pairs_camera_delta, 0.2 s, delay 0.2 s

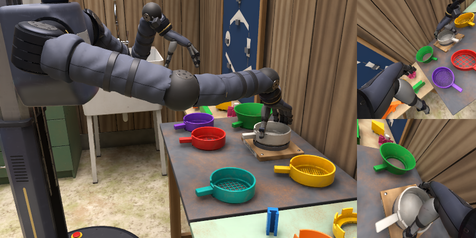R 308 35 1084, 1 93 38, 64 -30 71, 96, tips 14 -21 118, 21 108 122, 4 108 125, -12 104 122, -28 103 103. L 12 -208 1252, 3 93 37, -100 4 -2, 96, tips 15 12 123, 21 -106 124, 4 -106 125, -13 -107 122, -28 -104 102. Base. Camera 503, -3 -93 -37

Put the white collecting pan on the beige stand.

R: position x=+0 y=+8 z=+3 rotation rx=-0.1 ry=+0.0 rz=-0.1 thumb thumb_x=-2 thumb_y=+10 thumb_z=+3 index index_x=+0 index_y=-13 index_z=+3 middle middle_x=+1 middle_y=-11 middle_z=+1 ring ring_x=+1 ring_y=-5 ring_z=+1 little little_x=+0 little_y=+0 little_z=+0 | L: position x=+0 y=+0 z=+0 | base forward=+0 left=+0 turn_left=+0.0
